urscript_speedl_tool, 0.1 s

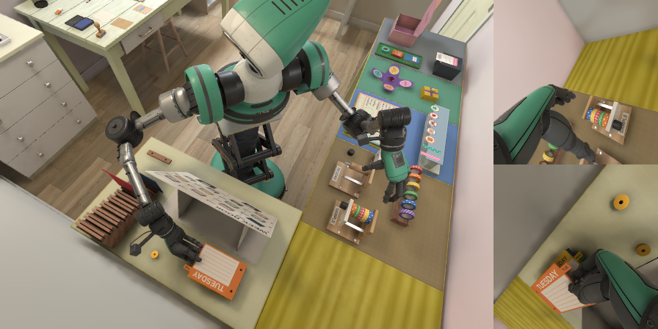R -117 863 127, 86 25 -44, -31 95 -6, 0, tips 15 41 124, 21 53 126, 2 50 125, -12 48 121, -28 49 109. L 446 684 331, 0 100 0, -39 0 92, 96, tips 15 12 123, 21 -106 124, 4 -106 125, -13 -107 122, -28 -104 102. Base. Camera 1739, 5 87 49, 100 -5 0

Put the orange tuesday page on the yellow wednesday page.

speedl(in_tool([-0.010, 0.031, 0.009, -0.01, 0.02, -0.10]), a=5) # right
rq_move(255) # right
set_thumb([0.000, 0.000, 0.000]) # right
set_index([0.000, 0.000, 0.000]) # right
set_middle([0.000, 0.000, 0.000]) # right
set_ring([0.000, 0.000, 0.000]) # right
set_little([0.000, 0.000, 0.000]) # right
speedl(in_tool([0.000, 0.000, 0.000, 0.00, 0.00, 0.00]), a=5) # left
rq_move(0) # left
set_thumb([0.000, 0.000, 0.000]) # left
set_index([0.000, 0.000, 0.000]) # left
set_middle([0.000, 0.000, 0.000]) # left
set_ring([0.000, 0.000, 0.000]) # left
set_little([0.000, 0.000, 0.000]) # left
set_base([0.000, 0.000, 0.00])
